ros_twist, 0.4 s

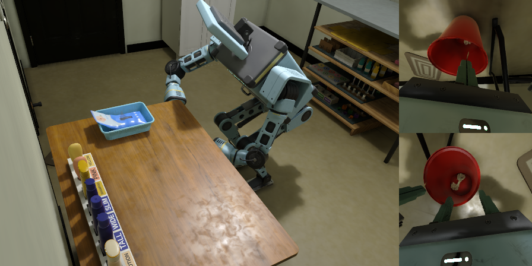R 558 -97 322, 36 20 -91, 49 -87 0, 60. L 536 38 285, 37 -20 -91, 49 87 0, 1. Base. Camera 1138 1206 1598, -40 -67 -62, -88 46 7

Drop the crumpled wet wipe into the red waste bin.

right_twist: {linear: {x: -0.131, y: -0.188, z: 0.099}, angular: {x: -0.02, y: -0.03, z: 0.00}}
right_gripper: {position: 0.060}
left_twist: {linear: {x: 0.140, y: -0.113, z: 0.000}, angular: {x: 0.00, y: 0.00, z: 0.00}}
left_gripper: {position: 0.000}
cmd_vel: {linear: {x: 0.000, y: 0.000}, angular: {z: 0.000}}
